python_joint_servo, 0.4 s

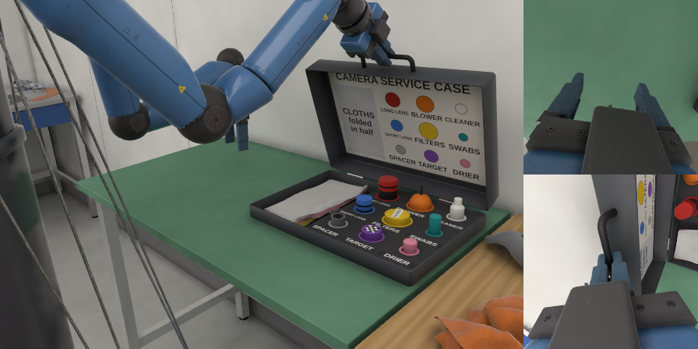R joints -25 34 96 9 -79 81, 676 96 357, 63 46 -62, -50 -36 -78, 10. L joints 34 -1 114 0 -114 -13, 361 405 106, -1 0 -100, 36 -93 0, 78. Torso joints 736. Base. Camera 315 -881 498, 8 93 -36, 99 -11 -6
right.servo_j([-0.430, 0.592, 1.682, 0.162, -1.384, 1.419])
right.gripper.move(0.010)
left.servo_j([0.589, -0.010, 1.991, -0.006, -1.988, -0.222])
left.gripper.move(0.078)
torso.move(0.736)
base.move(0.000, 0.000, 0.000)

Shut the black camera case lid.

right.servo_j([-0.422, 0.531, 1.782, 0.163, -1.437, 1.419])
right.gripper.move(0.000)
left.servo_j([0.591, -0.012, 1.994, -0.006, -1.987, -0.224])
